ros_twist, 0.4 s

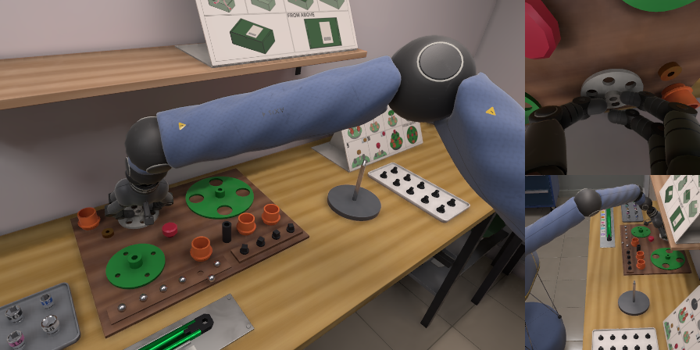R 961 268 27, 58 7 -81, 8 99 15, 9, tips 0 -20 159, 15 20 161, -15 4 158. Base. Camera 262 327 574, 71 -43 -55, -48 -87 6

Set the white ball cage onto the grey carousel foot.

twist: {linear: {x: -0.022, y: -0.074, z: 0.063}, angular: {x: 0.00, y: 0.00, z: 0.00}}
gripper: {position: 0.000}
thumb: {thumb_x: 0.000, thumb_y: 0.000, thumb_z: 0.000}
index: {index_x: 0.000, index_y: 0.000, index_z: 0.000}
middle: {middle_x: 0.000, middle_y: 0.000, middle_z: 0.000}
cmd_vel: {linear: {x: 0.000, y: 0.000}, angular: {z: 0.000}}
